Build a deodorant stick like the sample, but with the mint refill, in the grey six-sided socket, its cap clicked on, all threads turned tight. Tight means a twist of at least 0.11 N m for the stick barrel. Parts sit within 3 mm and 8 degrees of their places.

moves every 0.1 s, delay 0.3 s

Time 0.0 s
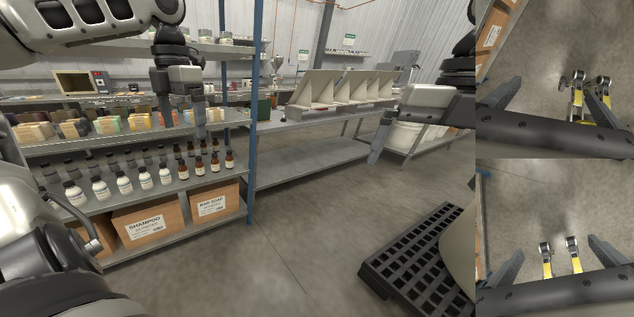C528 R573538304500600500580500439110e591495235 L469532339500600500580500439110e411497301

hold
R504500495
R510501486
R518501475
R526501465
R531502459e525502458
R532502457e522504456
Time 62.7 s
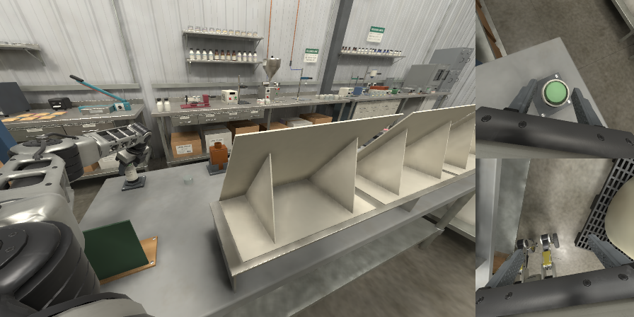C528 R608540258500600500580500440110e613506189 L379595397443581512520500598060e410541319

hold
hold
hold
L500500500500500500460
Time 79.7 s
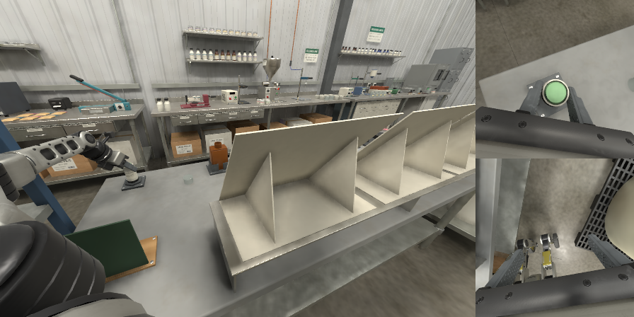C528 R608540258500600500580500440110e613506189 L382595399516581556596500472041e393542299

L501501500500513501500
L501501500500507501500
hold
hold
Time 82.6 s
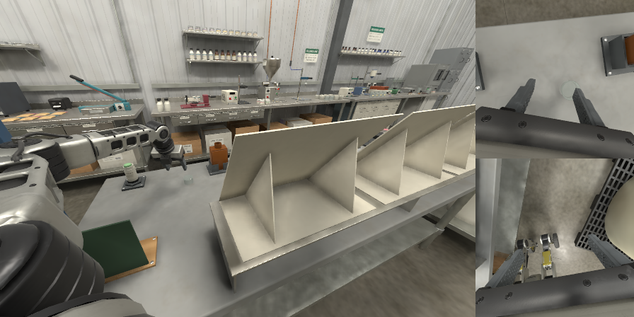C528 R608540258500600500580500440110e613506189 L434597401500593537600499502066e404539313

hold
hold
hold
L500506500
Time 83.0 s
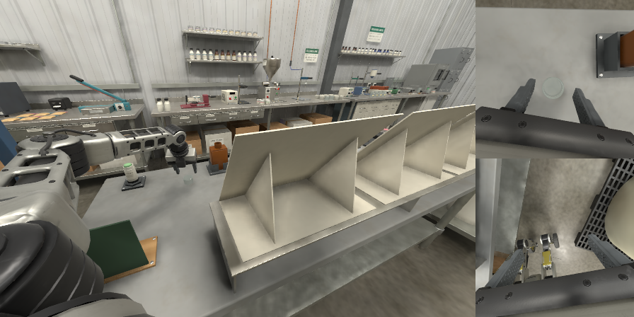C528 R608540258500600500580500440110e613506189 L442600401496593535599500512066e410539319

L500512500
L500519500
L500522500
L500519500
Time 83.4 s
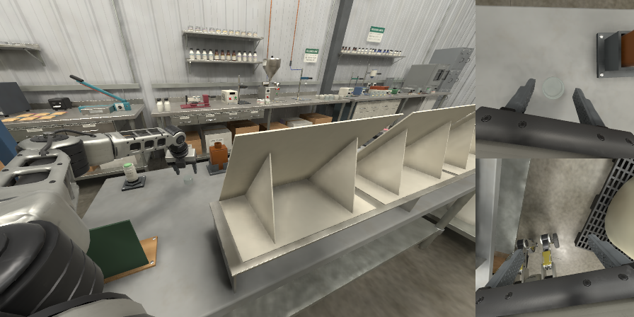C528 R608540258500600500580500440110e613506189 L442602401496593535599500512066e410539319

L500514500
hold
L500502500
hold
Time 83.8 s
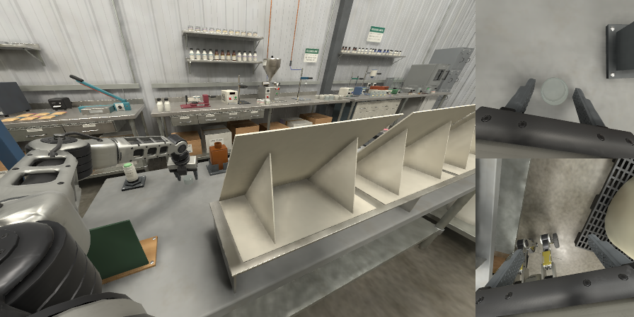C528 R608540258500600500580500440110e613506189 L442610401496593535599500512066e411541320

hold
L500500500500500500460
L500500500500500500460
L500500500500500500460
L500500500500500500490
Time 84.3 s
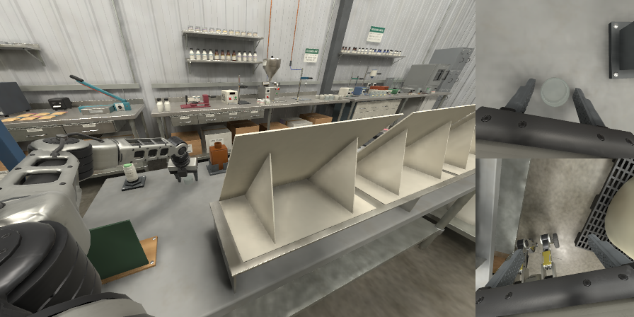C528 R608540258500600500580500440110e613506189 L442611401496593535599500512065e411541320

L500494500500500500490
L500484500500500500490
L498472500
L493461499500499500500
L482459499500498500500
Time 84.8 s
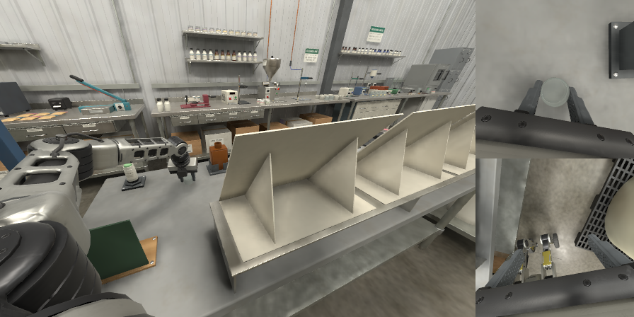C528 R608540258500600500580500440110e613506189 L442610401496593535599500512043e411541320

L469465499
L458475498500498500500
L452483497
L450487498500498500500
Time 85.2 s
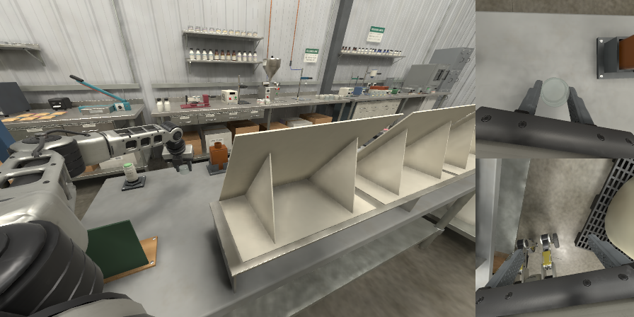C528 R608540258500600500580500440110e613506189 L438595401496593536599500513043e408539317

L449489498500498501500
L449490497500498501500
L449490497500498500500
L450490498500498500500
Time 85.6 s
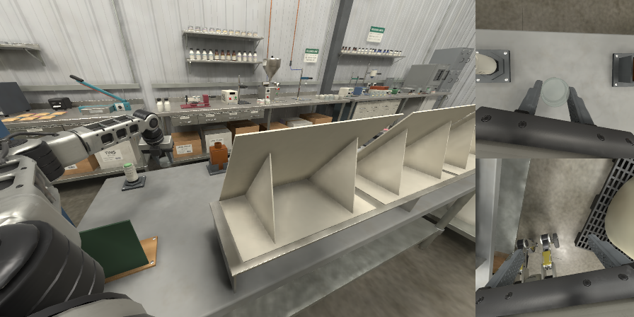C528 R608540258500600500580500440110e613506189 L418586400495593536599499515043e401539311

L451491498500498500500
L457492498500498500500
L468493499
L481496499500499501500
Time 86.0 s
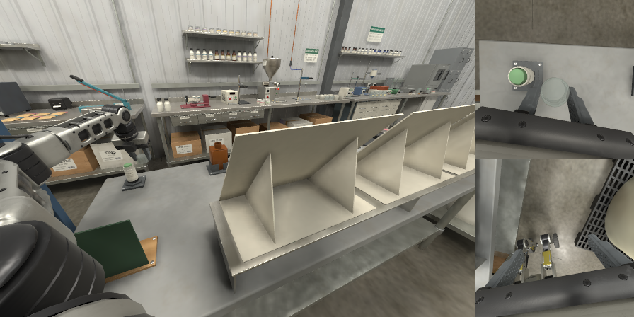C528 R608540258500600500580500440110e613506189 L396582399494593535598499518043e399539308

L492499499
L498500500
hold
hold
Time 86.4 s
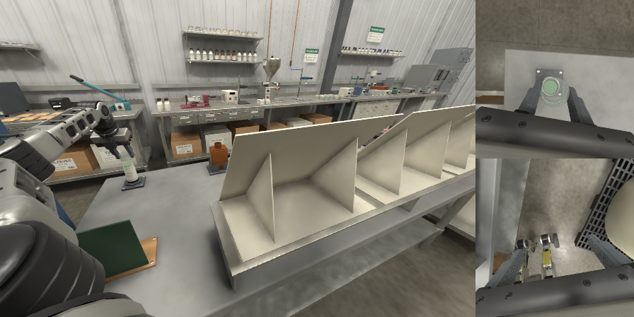C528 R608540258500600500580500440110e613506189 L381579398494593535598499520043e400539309

L501507500
L501514500499500500500
L499518500
L500519500
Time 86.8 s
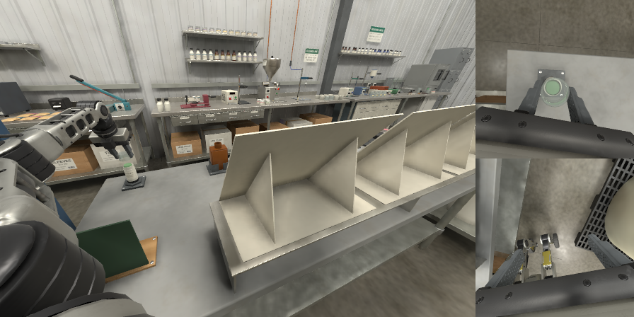C528 R608540258500600500580500440110e613506189 L381579398493593535598499520043e400539309

L500517500
L500513500
L500510500
L500510499
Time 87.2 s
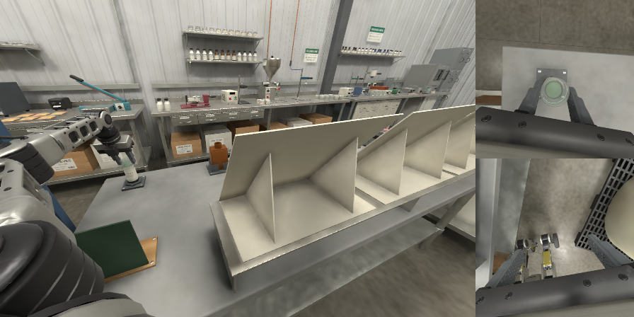C528 R608540258500600500580500440110e613506189 L381587398493594534598500520043e399539309

hold
hold
L499502500
L499497500
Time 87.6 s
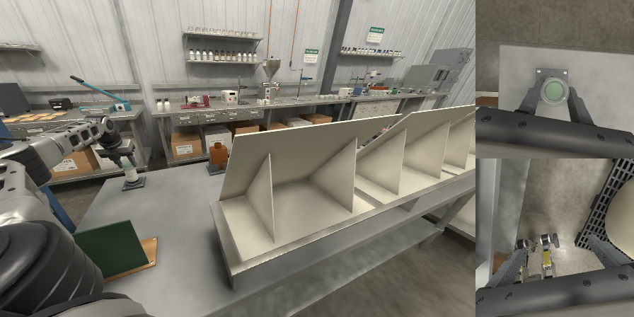C528 R608540258500600500580500440110e612506190 L381590398493593535598500520043e399539309

L500496500
hold
hold
hold
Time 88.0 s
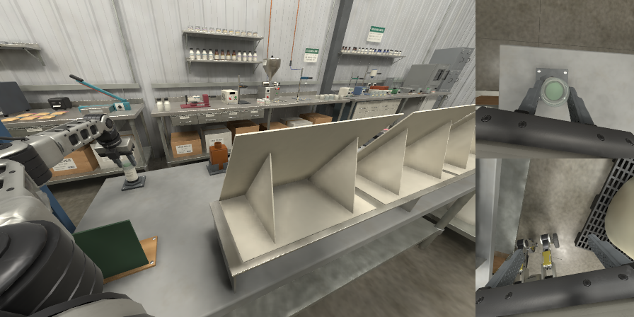C528 R608540258500600500580500440110e613506189 L381589398494594534598499520043e399539308

L500502500
L500504500
L500503500
hold
hold
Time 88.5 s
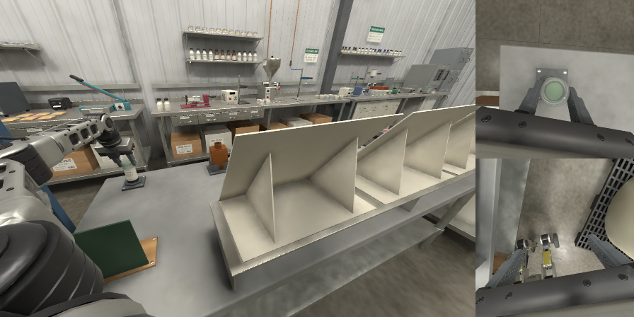C528 R608540258500600500580500440110e613506189 L381589398493594534598500520043e399539308

L500501500500500500537
L500499500
L500491500
L501482500
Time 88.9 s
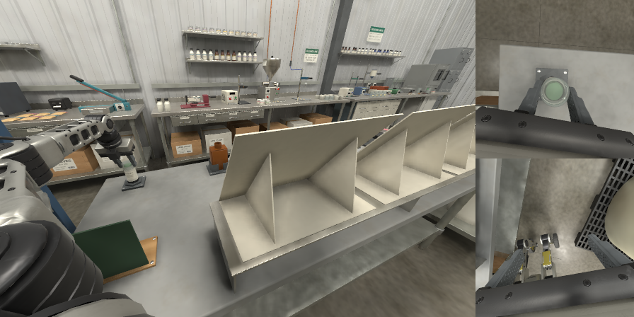C528 R608540258500600500580500440110e613506189 L381590398493594534598500520048e399539308

L505471498
L510462495
L518461492
L523465490
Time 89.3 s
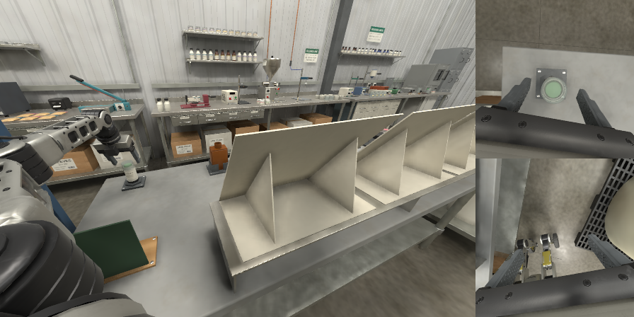C528 R608540258500600500580500440110e613506189 L381584398493594534598500520080e399539308

L521474491
L515483494
L508492497
hold
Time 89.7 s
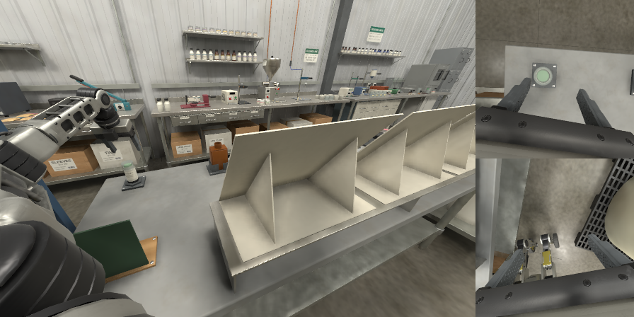C528 R608540258500600500580500440110e613506189 L389568394493594535598500520080e398538306

hold
hold
hold
hold
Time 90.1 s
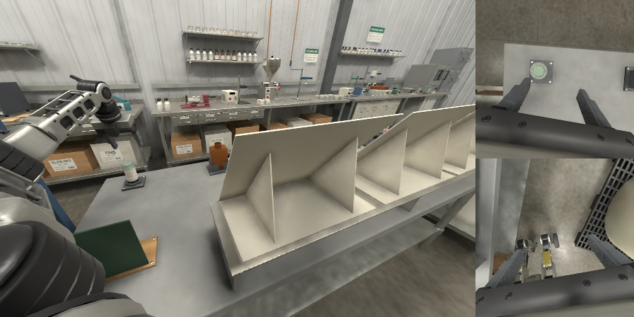C528 R608540258500600500580500440110e613506189 L392565393493594534598500520080e398538306

hold
hold
hold
hold
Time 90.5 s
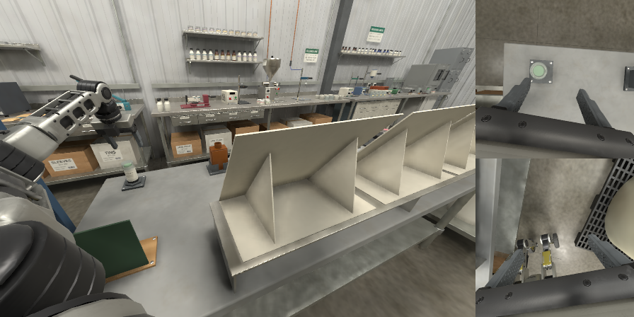C528 R608540258500600500580500440110e613506189 L392565393493594534598500520080e398538306

hold
hold
